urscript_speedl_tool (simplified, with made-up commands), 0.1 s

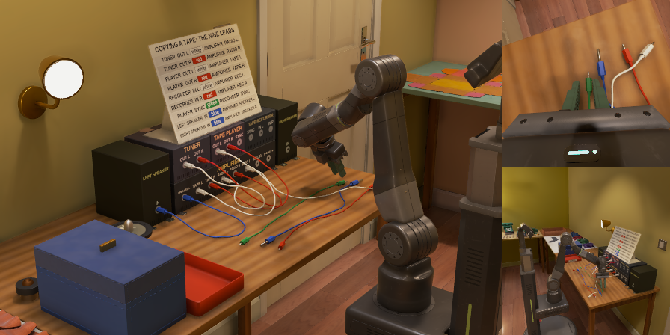R 268 892 2313, 39 87 31, 63 0 -78, 21. Base. Camera 1738, 0 35 94, 100 1 0

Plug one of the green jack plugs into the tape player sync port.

speedl(in_tool([-0.025, 0.010, 0.065, -0.07, 0.00, 0.12]), a=5)
rq_move(205)
set_base([0.000, 0.000, 0.00])
